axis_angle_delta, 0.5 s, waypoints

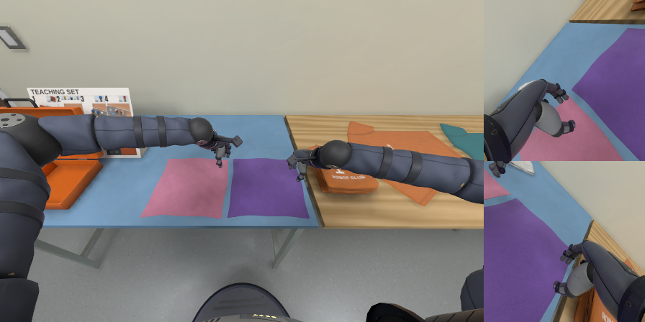R 519 -231 58, 1 1 -100, 100 9 1, 46, tips 15 17 124, 24 77 125, 6 77 125, -10 40 66, -22 39 59. L 584 47 77, -4 2 -100, -95 32 4, 46, tips 15 -16 124, 24 -77 125, 7 -77 125, -10 -40 66, -22 -39 59. Base. Head -3 46. Camera 130 -5 532, 70 -4 -72, -5 -100 0

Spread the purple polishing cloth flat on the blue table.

right position: -1.9 -1.0 -2.0; rotation: -0.20 0.14 -0.97 1.5; gripper: 4.6; thumb: 0.0 0.0 0.0; index: 0.0 0.0 0.0; middle: 0.0 0.0 0.0; ring: 0.0 0.0 0.0; little: 0.0 0.0 0.0
left position: -6.3 -5.1 -3.9; rotation: -0.11 -0.38 0.92 7.4; gripper: 4.6; thumb: 0.0 0.0 0.0; index: 0.0 0.0 0.0; middle: 0.0 0.0 0.0; ring: 0.0 0.0 0.0; little: 0.0 0.0 0.0
base: 0.0 0.0 0.0
